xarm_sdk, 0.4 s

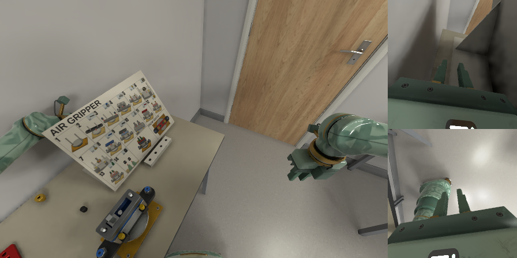R 338 -321 142, 0 0 -100, 1 -100 0, 23. L 595 400 128, 70 -41 -58, -49 -87 2, 26. Base. Head 0 48. Camera 131 0 593, 67 0 -74, 0 -100 0
right.set_servo_cartesian([338.4, -321.1, 142.0, 179.9, -0.1, 0.4])
right.set_gripper_position(174)
left.set_servo_cartesian([595.5, 399.7, 128.0, 177.6, -54.2, -27.6])
left.set_gripper_position(203)
base.move(0.0, 0.0, 0.0)
head.move(0.0, 48.0)

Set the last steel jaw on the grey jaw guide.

right.set_servo_cartesian([338.5, -321.1, 141.9, 180.0, -0.1, 0.4])
left.set_servo_cartesian([616.3, 394.1, 109.6, 176.5, -54.5, -21.7])
base.move(0.0, 0.1, 0.0)
